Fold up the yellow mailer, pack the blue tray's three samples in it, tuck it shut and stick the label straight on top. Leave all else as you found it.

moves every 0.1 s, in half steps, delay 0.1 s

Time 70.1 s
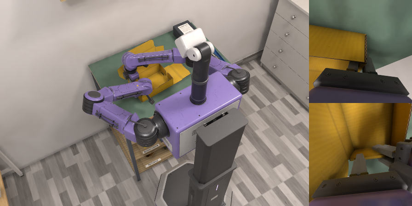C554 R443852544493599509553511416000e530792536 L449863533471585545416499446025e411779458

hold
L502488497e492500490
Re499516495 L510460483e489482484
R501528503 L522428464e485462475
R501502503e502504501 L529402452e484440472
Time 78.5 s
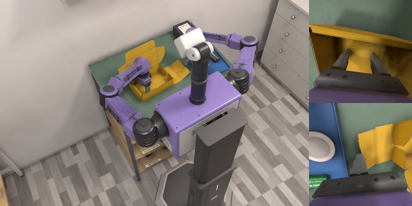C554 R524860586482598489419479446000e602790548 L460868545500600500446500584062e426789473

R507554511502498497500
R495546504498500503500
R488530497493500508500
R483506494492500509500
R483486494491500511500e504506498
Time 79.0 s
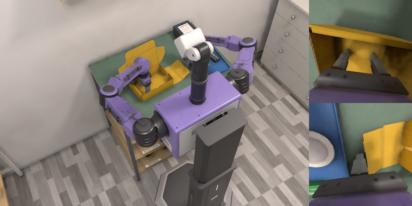C554 R524867586481597488419478446000e601792548 L460868545500600500446500584062e426789473

R479472492492500514500
R476466490488500516500
R471466487487500518500
R465472484486500520500
R460482481484500523500
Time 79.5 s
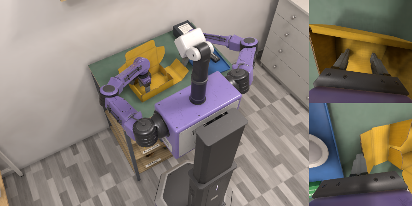C554 R519860583471594481422465448000e603792548 L460868545500600500446500584062e426789473

R453498477481500528500
R456518476482500526500
R463538480489500514500
R475546487501500498500
R484550495511498481500e475512506
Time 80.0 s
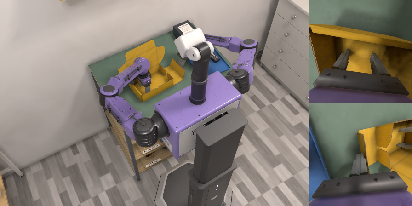C554 R513862579459587473427451452000e602795548 L460868545500600500446500584062e426788473

R489544498517500473500e472506508
R489538498518500471500
R488526497513500478500
R489512498
R488494497504498493500
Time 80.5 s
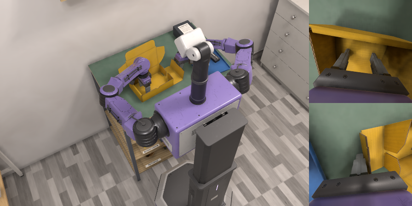C554 R512868578473595482421468448000e597795549 L460868545500600500446500584062e426788473

R484484495
R483474494499500502500
R477468491497500505500
R472466488493500512500
R465464484487500518500
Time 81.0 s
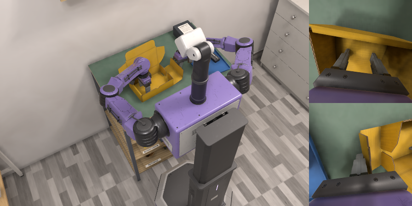C554 R511863577473595482421468448000e597793549 L460868545500600500446500584062e426788473

R458464477482500526500
R451466473478500533500e510514495
R449466472476498537500e511520493
R451464473473498540500e512524491
R460468478471498541530
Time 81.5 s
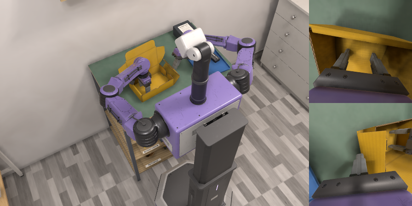C554 R504853573455584470430446453000e600794548 L460868545500600500446500584062e426789473

R473478486470500542500
R477492491472500542540
R475506492474502538520
R465516484484500526507
R459518480498500503500
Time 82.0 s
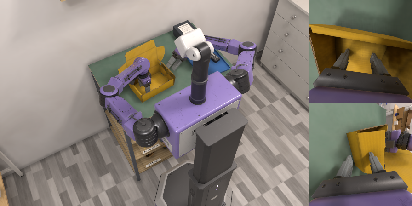C554 R498851569435563457448422465048e601800547 L460868545500600500446500584062e426789473

R462514482507500488500
hold
hold
hold
hold
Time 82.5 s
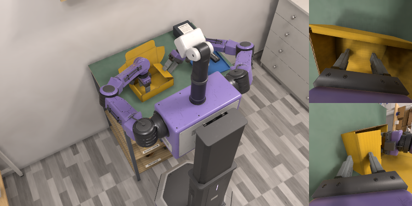C554 R494852566438567459444426462048e598799548 L460868545500600500446500584062e426789473

hold
hold
R489510496512500488497e496496502
R483518490525502478500e489488507
R480526486536502471500
R484534488544504470500
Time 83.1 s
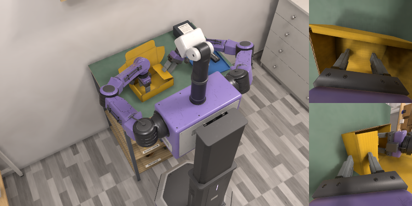C554 R493854565444576466438435456045e597797548 L460868545500600500446500584062e426789473

R489538491546504474500
R494538494548506475496
R499534497548506478500
R501532498548508478494e487490506
R503530499547510480500e488498504
